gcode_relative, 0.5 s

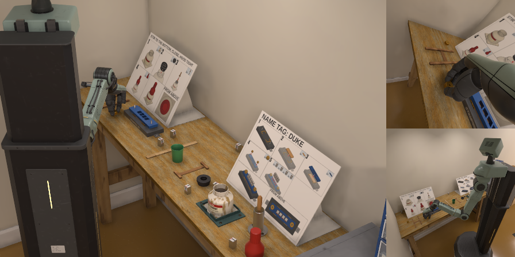R 619 -107 30, 0 0 -100, 97 -25 0, 15, tips 20 39 148, 32 73 150, 8 74 150, -14 50 69. Base. Camera -1758 -461 1366, 86 0 -52, 0 -100 0

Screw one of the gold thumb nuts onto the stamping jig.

G91 G1 X-53.8 Y-5.5 Z70.4 A0.0 B0.0 C0.0 S0.0
M100 (thumb) 1.2 8.5 -5.1
M100 (index) -0.9 -5.2 -2.9
M100 (middle) -1.0 -4.9 -2.7
M100 (ring) 0.0 0.9 -1.5
